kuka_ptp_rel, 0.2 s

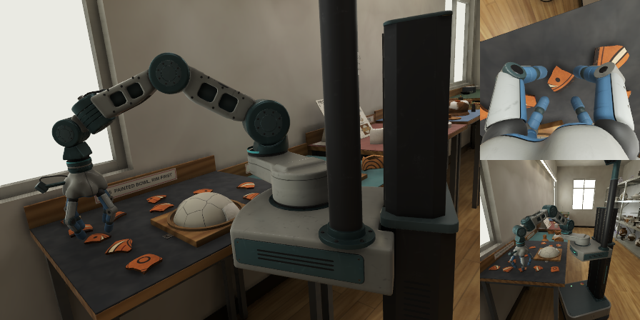R joints 41 -74 50 70 6 59 109, 611 136 46, 4 -4 -100, 15 -99 4, 71, tips 0 -45 158, 46 0 158, 0 46 158, -46 0 158. Torso joints 565. Base. Camera -154 677 371, 46 -86 -22, -89 -45 -11

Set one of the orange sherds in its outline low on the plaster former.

PTP_REL {A1 0.55, A2 -0.21, A3 1.94, A4 -0.75, A5 -1.04, A6 -1.00, A7 0.65}
GRIP(62.4)
SET_thumb({thumb_x 0.0, thumb_y 3.4, thumb_z 0.0})
SET_index({index_x -3.9, index_y 0.0, index_z 0.0})
SET_middle({middle_x 0.0, middle_y -3.9, middle_z 0.0})
SET_ring({ring_x 3.9, ring_y 0.0, ring_z 0.0})
SET_torso({t1 -1.6})
